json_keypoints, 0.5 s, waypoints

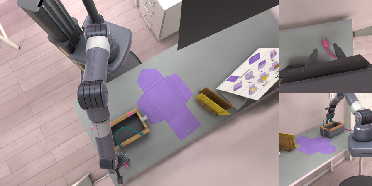R 378 -551 62, 27 -15 -95, -50 -86 -1, 54. Camera 396 -321 1142, -7 16 -99, 94 35 -1
{"arm": {"points": [345.6, -533.2, 176.8, 396.2, -518.7, 62.8, 358.9, -582.9, 62.2]}}

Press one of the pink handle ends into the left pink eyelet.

{"arm": {"points": [358.7, -538.1, 130.4, 404.0, -530.9, 15.8, 375.1, -580.7, 15.7]}}
